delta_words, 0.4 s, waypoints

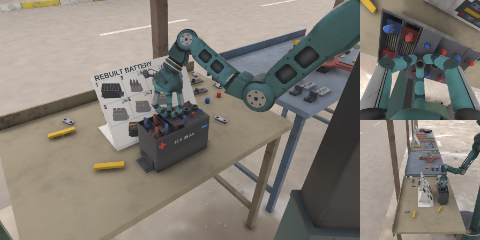R -35 476 730, -1 100 1, 87 0 49, 16, tips 0 -16 152, 14 8 152, -14 8 151. Base. Camera 664, 0 57 82, 100 -1 0

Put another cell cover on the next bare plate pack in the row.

R down 17 tipaway 0 close 3t500524486i470482477m528483479 B500500500
